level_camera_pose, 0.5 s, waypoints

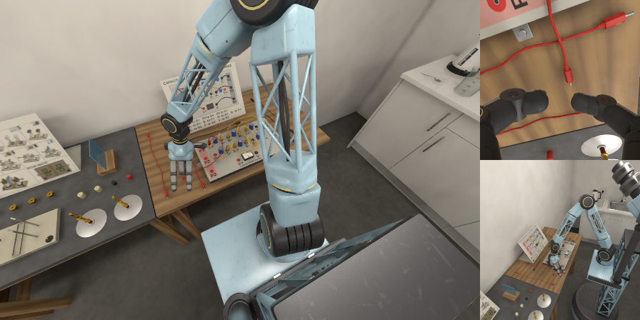R -260 709 443, -15 99 -8, 11 -6 -99, 24, tips 0 -25 158, 30 125 157, 0 23 160, -30 125 157. Base. Camera 789, 0 83 56, 100 0 0
R435677361485599492511494401024t500500500i500500500m500500500r500500500 B500500500

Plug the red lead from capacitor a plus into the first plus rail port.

R435680360481598491512493401024
